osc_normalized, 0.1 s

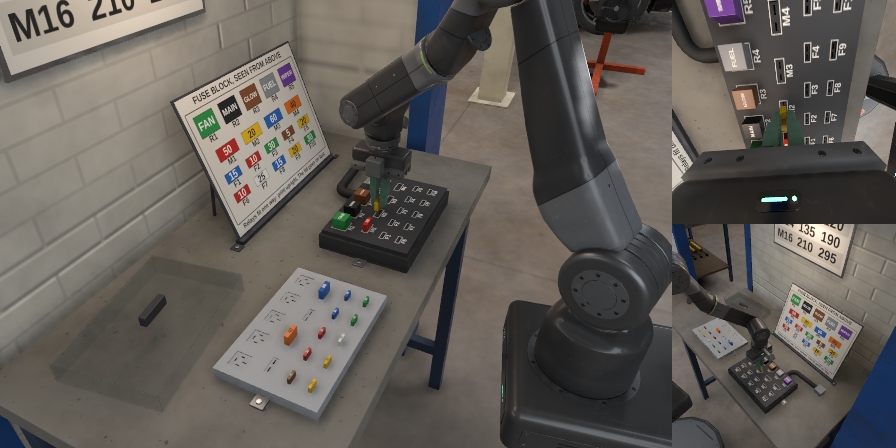R 448 -287 60, 0 0 -100, -98 18 0, 8. Base. Camera 279 631 653, 23 -79 -58, -96 -27 -1

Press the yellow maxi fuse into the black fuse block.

[0.000, -0.001, -0.024, 0.000, 0.000, 0.000, 1.00, 0.000, 0.000, 0.000]
